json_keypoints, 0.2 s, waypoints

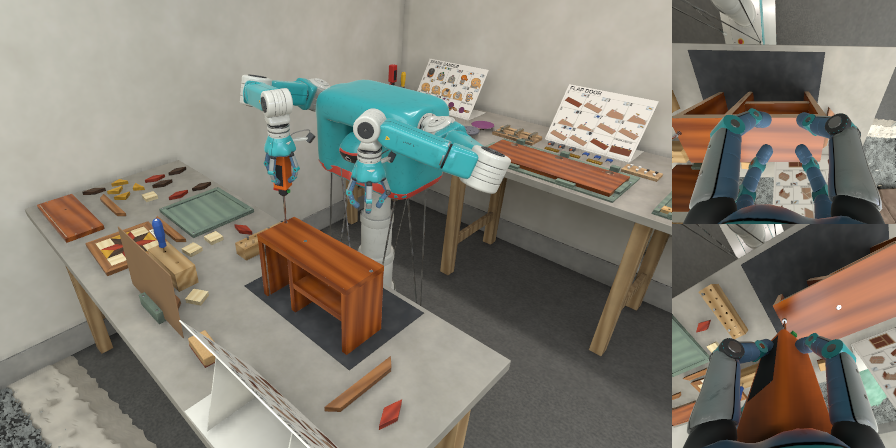R 456 35 372, 0 -1 -100, 94 33 0, 35, tips 0 -24 122, 25 0 122, 0 24 122, -23 0 122. L 371 286 350, 1 0 -100, -71 71 -1, 42, tips 0 27 123, 27 0 123, 0 -28 123, -28 0 123. Base. Camera 1190 1026 967, -59 -62 -52, -72 70 -2
{"right": {"points": [455.2, 36.1, 492.1, 429.8, 25.7, 372.1, 481.5, 43.9, 372.1], "thumb": [0.0, -24.1, 122.2], "index": [25.2, 0.0, 122.3], "middle": [0.0, 24.1, 122.2], "ring": [-23.1, 0.0, 122.1]}, "left": {"points": [369.5, 286.2, 469.5, 349.0, 308.0, 349.3, 392.5, 264.5, 349.8], "thumb": [0.0, 27.3, 123.2], "index": [27.3, 0.0, 123.4], "middle": [0.0, -27.7, 123.0], "ring": [-27.9, 0.0, 123.2]}, "base": [0.0, 0.0, 0.000]}

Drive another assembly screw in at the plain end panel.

{"right": {"points": [456.7, 35.3, 484.9, 436.5, 29.0, 365.0, 475.0, 41.3, 364.7], "thumb": [-1.0, 9.0, 99.2], "index": [-18.8, 1.0, 86.3], "middle": [-3.0, -21.9, 80.2], "ring": [20.1, 1.0, 86.1]}, "left": {"points": [369.6, 286.0, 468.9, 349.1, 307.7, 348.7, 392.4, 264.4, 349.1], "thumb": [0.0, 27.5, 122.3], "index": [27.0, 0.0, 123.4], "middle": [0.0, -28.2, 123.5], "ring": [-27.7, 0.0, 123.6]}, "base": [0.0, 0.0, 0.001]}
